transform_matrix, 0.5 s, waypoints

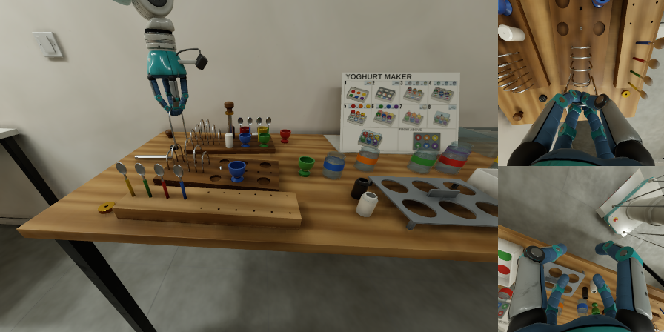R 388 -300 192, 1 1 -100, -2 100 1, 59, tips 0 -36 123, 36 0 123, 0 36 123, -36 0 123. L 494 394 187, 0 1 -100, -49 -87 0, 0, tips 0 4 123, 6 0 124, 0 -4 127, -5 0 124. Base. Head 24 30. Camera 159 37 283, 79 35 -50, 41 -91 0
right matrix: -1.000 -0.017 0.009 0.388 -0.017 1.000 0.008 -0.300 -0.010 0.007 -1.000 0.192; gripper: 0.059; thumb: 0.000 -0.036 0.123; index: 0.036 0.000 0.123; middle: 0.000 0.036 0.123; ring: -0.036 0.000 0.123
left matrix: 0.871 -0.492 -0.004 0.494 -0.492 -0.871 0.006 0.394 -0.006 -0.003 -1.000 0.187; gripper: 0.000; thumb: 0.000 0.004 0.123; index: 0.006 0.000 0.124; middle: 0.000 -0.004 0.127; ring: -0.005 0.000 0.124
base: 0.000 0.000 0.000
head: 0.418 0.525

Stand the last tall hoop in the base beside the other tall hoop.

right matrix: -1.000 -0.017 0.010 0.388 -0.017 1.000 0.007 -0.299 -0.010 0.007 -1.000 0.192; thumb: 0.000 -0.037 0.123; index: 0.037 0.000 0.123; middle: 0.000 0.037 0.123; ring: -0.037 0.000 0.123
left matrix: 0.871 -0.491 -0.003 0.494 -0.491 -0.871 0.005 0.393 -0.005 -0.003 -1.000 0.135; thumb: 0.000 -0.022 0.103; index: -0.029 0.000 0.091; middle: 0.000 0.038 0.090; ring: 0.030 0.000 0.091
head: 0.416 0.525
